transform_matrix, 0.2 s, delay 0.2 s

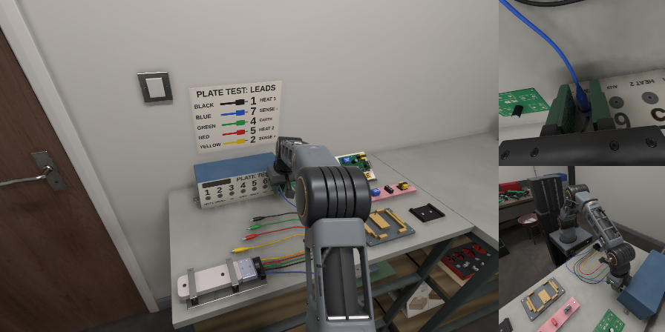R 623 -108 57, 22 2 -98, -6 100 1, 22. Base. Camera 26 146 586, 80 -19 -56, -24 -97 0
matrix: -0.974 -0.061 0.220 0.623 -0.058 0.998 0.019 -0.108 -0.220 0.006 -0.975 0.057; gripper: 0.022
base: 0.000 0.000 0.000

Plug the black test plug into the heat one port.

matrix: -0.964 -0.157 0.216 0.613 -0.151 0.988 0.040 -0.104 -0.220 0.006 -0.975 0.077
